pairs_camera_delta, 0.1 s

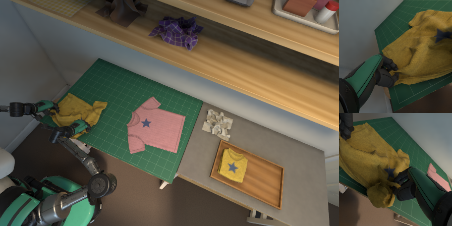R -531 106 1010, -12 47 87, 35 -80 48, 1, tips 16 45 120, 21 61 124, 4 62 124, -13 60 122, -28 62 109. L -717 3 1040, -11 48 87, -43 77 -48, 0, tips 16 -47 119, 21 -62 124, 4 -62 124, -13 -61 122, -28 -62 109. Base. Camera 1007, 12 -48 -87

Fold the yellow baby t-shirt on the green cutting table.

R: position x=-2 y=+4 z=+2 rotation rx=-0.6 ry=-0.2 rz=-0.1 grip=-1 thumb thumb_x=+2 thumb_y=+12 thumb_z=-5 index index_x=+0 index_y=-11 index_z=-3 middle middle_x=+0 middle_y=-3 middle_z=-1 ring ring_x=+0 ring_y=+0 ring_z=+0 little little_x=+1 little_y=-1 little_z=+0 | L: position x=-1 y=+4 z=+2 rotation rx=-0.3 ry=-0.2 rz=+0.2 grip=-1 thumb thumb_x=+1 thumb_y=-10 thumb_z=-4 index index_x=-1 index_y=+11 index_z=-3 middle middle_x=+0 middle_y=+4 middle_z=-1 ring ring_x=+0 ring_y=+2 ring_z=+0 little little_x=+0 little_y=+2 little_z=+0 | base forward=+0 left=+0 turn_left=+0.0
